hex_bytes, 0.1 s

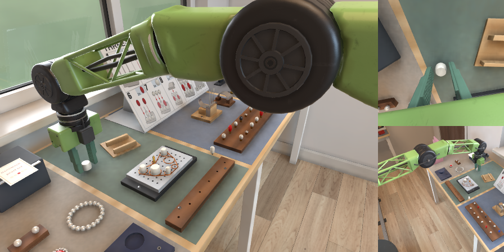R -277 433 540, 0 100 0, 55 0 83, 34. Camera 446, -1 50 86, 100 2 0

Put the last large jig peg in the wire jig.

800800800800800800CDB
